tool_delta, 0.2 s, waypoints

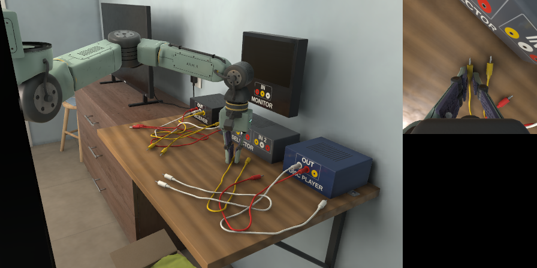R 105 436 885, 0 100 0, 93 0 -37, 11. Base. Camera 458, 1 38 92, 100 -2 0

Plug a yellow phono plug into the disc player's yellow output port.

R500501481501500503490 B500500500
